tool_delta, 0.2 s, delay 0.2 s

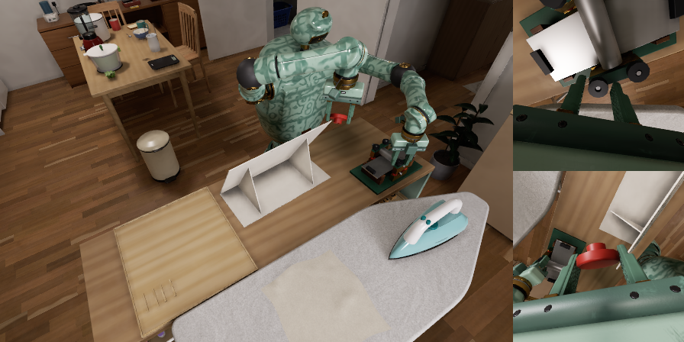R 228 560 761, 0 100 0, -95 0 32, 54. L 487 778 767, -1 100 0, 100 1 -9, 38. Base. Camera 889, -5 72 69, 100 6 0

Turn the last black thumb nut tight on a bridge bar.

R500500500500500500490 L501500500500500506462 B500500500
